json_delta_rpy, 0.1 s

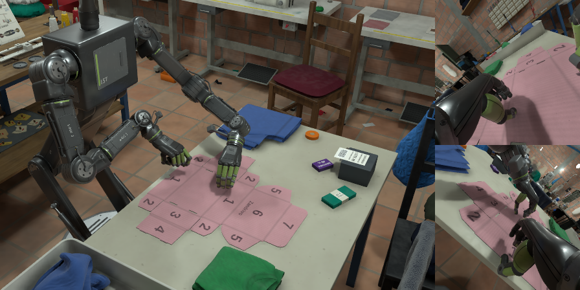R 335 37 28, 14 2 -99, 98 17 14, 28, tips 16 18 106, 16 77 107, 6 44 74, -10 40 66, -21 39 60. L 526 35 30, 5 -38 -92, -27 88 -38, 26, tips 15 -24 125, 21 -63 126, 4 -66 125, -12 -66 122, -28 -90 109. Base. Camera 1168 -1151 1059, -41 73 -54, 87 50 2

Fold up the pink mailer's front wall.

{"right": {"position": {"x": -0.6, "y": 0.1, "z": -2.6}}, "left": {"position": {"x": 0.2, "y": 0.0, "z": -2.2}, "grip": 0.17, "thumb": {"thumb_x": 0.0, "thumb_y": -1.4, "thumb_z": 0.0}, "index": {"index_x": 0.0, "index_y": 2.1, "index_z": 0.0}, "middle": {"middle_x": 0.0, "middle_y": 1.6, "middle_z": 0.0}, "ring": {"ring_x": 0.0, "ring_y": 1.6, "ring_z": 0.0}}}
